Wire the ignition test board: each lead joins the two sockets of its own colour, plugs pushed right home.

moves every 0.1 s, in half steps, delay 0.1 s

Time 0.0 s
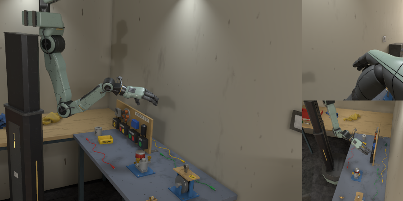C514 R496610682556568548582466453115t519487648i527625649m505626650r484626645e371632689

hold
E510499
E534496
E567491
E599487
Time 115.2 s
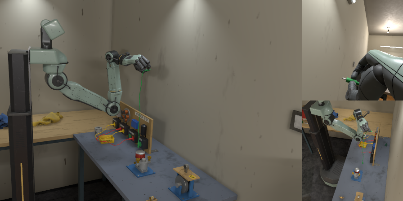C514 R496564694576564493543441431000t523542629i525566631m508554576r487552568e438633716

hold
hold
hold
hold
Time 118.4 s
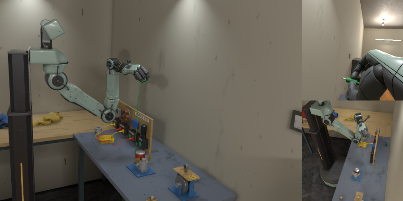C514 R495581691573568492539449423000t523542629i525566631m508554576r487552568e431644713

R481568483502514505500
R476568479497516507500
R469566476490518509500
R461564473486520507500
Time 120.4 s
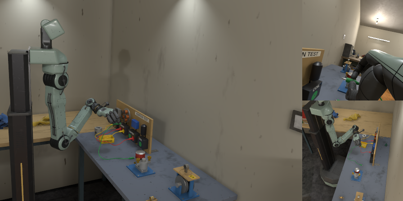C514 R451661709564574478538445425000t523542629i525566631m508554576r487552568e362685681

R498576566516492513500
R508578564515496515500
R518578562516500520500
R526576556515504521500
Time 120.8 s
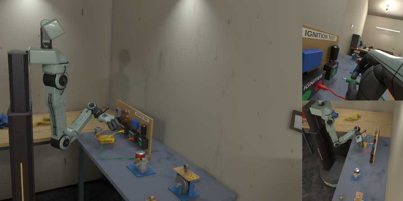C514 R451679724557581490546458422000t523542629i525566631m508554576r487552568e362685683

R531568550512504518500
R534554542509504515500
R532534533506504511500
R527518524504502506500
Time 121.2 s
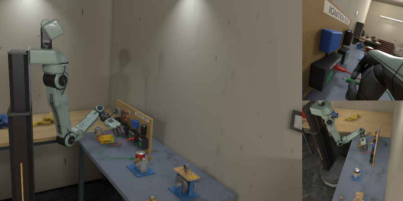C514 R458693735546588494547470417000t523542629i525566631m508554576r487552568e369683692

R520506515
R512500507
R506498502
hold
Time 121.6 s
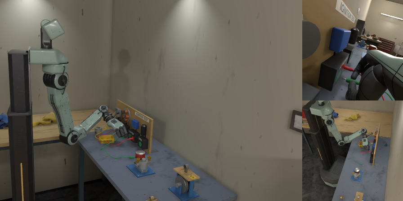C514 R462695738545589495547472417000t523542629i525566631m508554576r487552568e372682696

hold
hold
hold
R502500505504504495500t503514494i503488493
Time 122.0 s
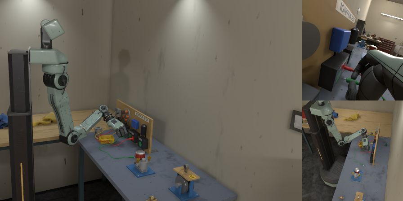C514 R462695737545589495547472417000t523542629i525566631m508554576r487552568e372682696

R504500510508510492500t504518490i504484489
R507500509t503517491i501484490
R510500506t502513493i499488492m500501499r500500499
R509500504t502510496i502491495
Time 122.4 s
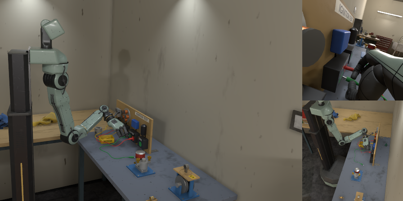C514 R463695739548588496543473414000t523542629i525566631m508554576r487552568e373682698

R507498505t502509496i501491495
Rt503511495i500489494
R508500506t503513494i501488493m500499501
Rt504514493i502486492
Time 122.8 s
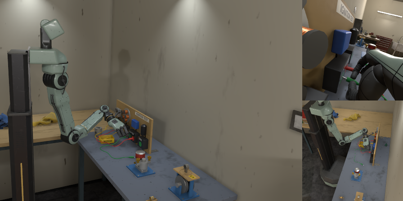C514 R463695740548588496543473414000t522542629i526566631m508555575r487552567e374681699

Rt504516492i502484490
R503498503t504518490i502482488
hold
hold
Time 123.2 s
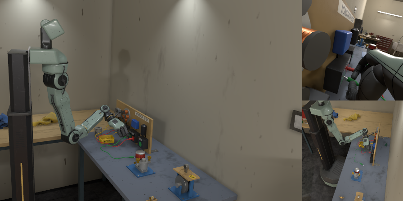C514 R464695740548588496543473414000t522542629i524566632m508554576r487552567e374681699

R504496502t504517491i504483489
R504494502t504515492i504485490
R504492502t504514493i503486491
R502492501t504513494
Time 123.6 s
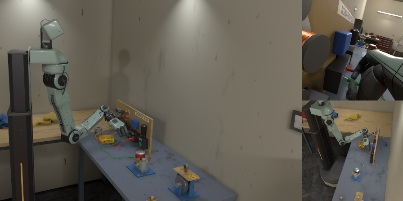C514 R464694740548588496543473414000t522542629i524566632m508554576r487552567e374681699

R498494499t504512494i503487492
R494498498
R493506497i501488492
R491510496t501508497i498491494
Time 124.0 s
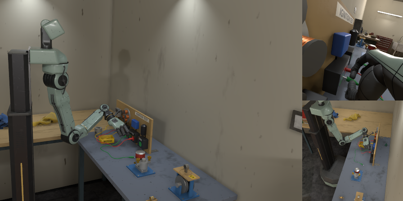C514 R463693739548588496543473414000t524542629i529566632m508554576r487552567e374681699

R493506497t500505498i497494496m500500499
R494502498
Ri501495497
hold
